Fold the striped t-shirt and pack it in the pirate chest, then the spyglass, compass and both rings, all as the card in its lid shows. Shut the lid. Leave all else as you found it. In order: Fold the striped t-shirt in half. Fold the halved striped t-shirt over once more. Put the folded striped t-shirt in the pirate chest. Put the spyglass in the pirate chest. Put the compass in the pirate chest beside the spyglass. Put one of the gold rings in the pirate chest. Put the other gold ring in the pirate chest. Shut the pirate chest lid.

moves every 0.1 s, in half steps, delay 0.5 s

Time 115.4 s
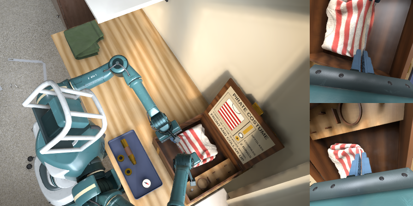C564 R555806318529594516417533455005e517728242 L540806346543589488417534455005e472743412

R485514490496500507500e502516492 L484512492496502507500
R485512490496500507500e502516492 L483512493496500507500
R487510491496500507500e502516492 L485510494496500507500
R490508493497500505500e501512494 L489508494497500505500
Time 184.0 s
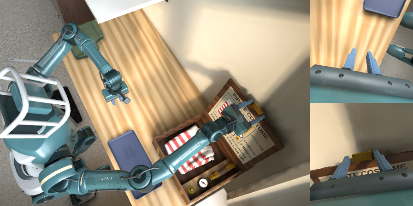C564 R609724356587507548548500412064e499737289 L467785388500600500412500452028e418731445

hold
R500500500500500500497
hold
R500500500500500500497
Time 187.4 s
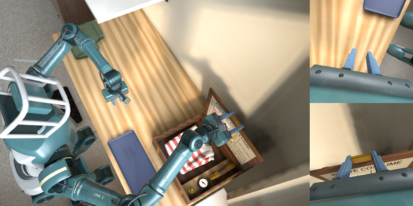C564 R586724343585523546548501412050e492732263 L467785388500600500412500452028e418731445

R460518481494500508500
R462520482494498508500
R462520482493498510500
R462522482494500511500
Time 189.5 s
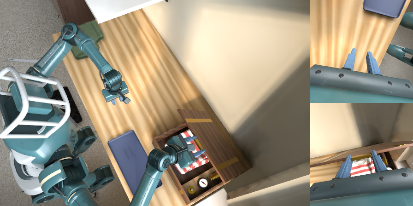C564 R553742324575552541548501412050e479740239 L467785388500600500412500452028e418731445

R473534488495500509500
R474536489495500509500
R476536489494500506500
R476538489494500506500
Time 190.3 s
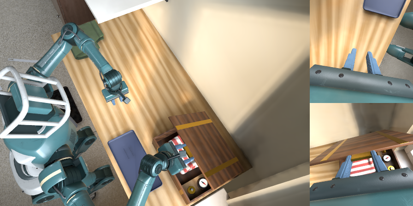C564 R543753318569561538548501412050e475747234 L467785388500600500412500452028e418731445

R480542494496500507500
R482542495496500507500
R484542496496500507500
R485542494496500507500
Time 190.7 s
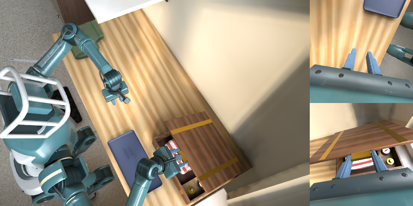C564 R539762316566566536548500412050e473751231 L467785388500600500412500452028e418731445

R487542495495500504500
R488542498495500504500
R488542498496500507500
R489542499496500507500
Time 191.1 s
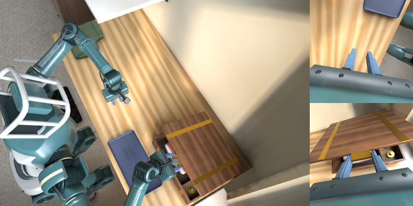C564 R535770313562570534548501412050e471754229 L467785388500600500412500452028e418731445

R489544499496500507500
R491544500496500507500
R493544501495500504500
R493542501495500504500
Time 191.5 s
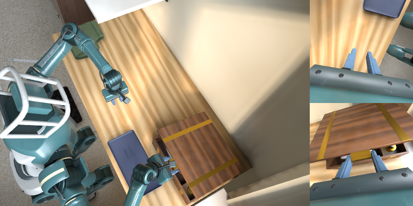C564 R532780312559574532548500412050e469758227 L467785388500600500412500452028e418731445

R495534502497498505500
R496524503
R498518504498500504500
R498516504
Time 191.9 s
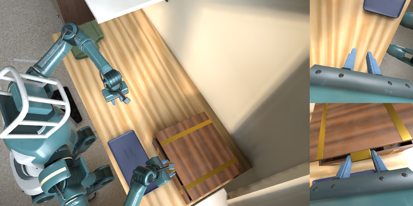C564 R530789311555578530548501412050e468759226 L467785388500600500412500452028e418731445

R500514504499500502500
R500514504499500502500
R501514503
R499512502497500501500
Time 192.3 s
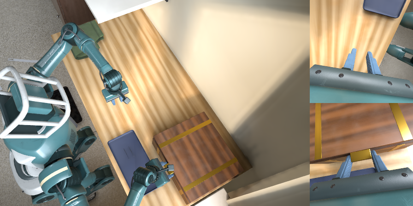C564 R529797310553580529548500412050e467760226 L467785388500600500412500452028e418731445

R499506502
hold
hold
R500504504499500502525
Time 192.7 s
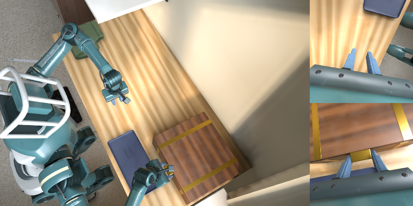C564 R528801310551581528548501412050e468760226 L467785388500600500412500452028e418731445

hold
R502500501
hold
hold
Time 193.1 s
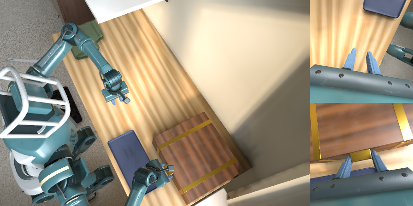C564 R528802310551582528548500412050e468760227 L467785388500600500412500452028e418731445

hold
hold
hold
R496490495
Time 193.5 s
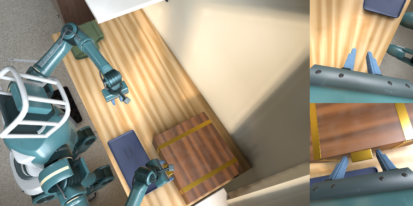C564 R528802310550582527548500412075e469760227 L467785388500600500412500452028e418731445

R489480492
R482468488
R475460487
R471458491
R468460496
R465464502
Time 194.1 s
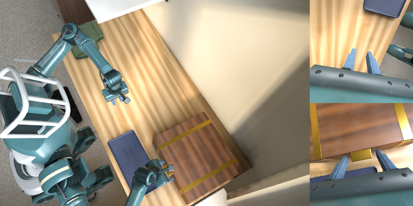C564 R528801310550582527548500412075e468760227 L467785388500600500412500452028e418731445

R462464507502500501500
R459466512
R459470517
R466476518
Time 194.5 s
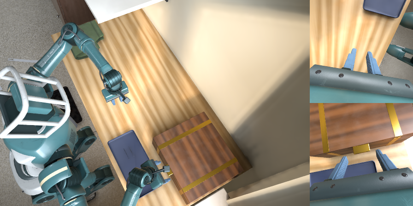C564 R522793307551582527548500412075e465762225 L467785388500600500412500452028e418731445

R474484515
R486492509
hold
R500500500
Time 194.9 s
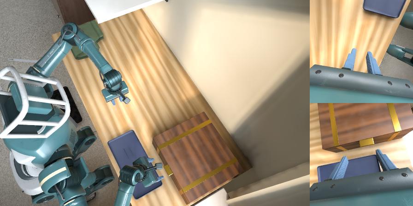C564 R514785309550582528548500412075e464761224 L467785388500600500412500452028e418731445

hold
hold
hold
hold
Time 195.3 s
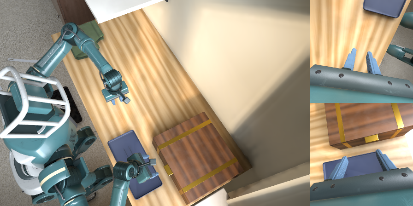C564 R509782311550582528548500412075e466759226 L467785388500600500412500452028e418731445

hold
hold
hold
hold
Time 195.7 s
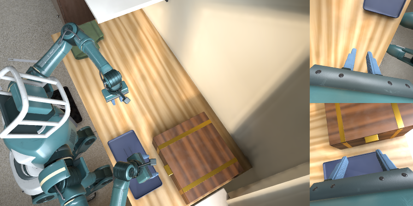C564 R509782311550582528548500412075e466759226 L467785388500600500412500452028e418731445

hold
hold
hold
hold
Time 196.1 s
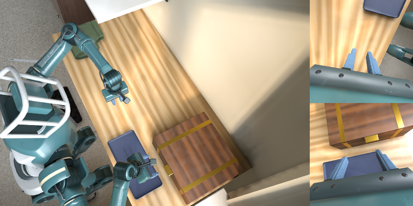C564 R509782311550582528548500412075e466759226 L467785388500600500412500452028e418731445

done
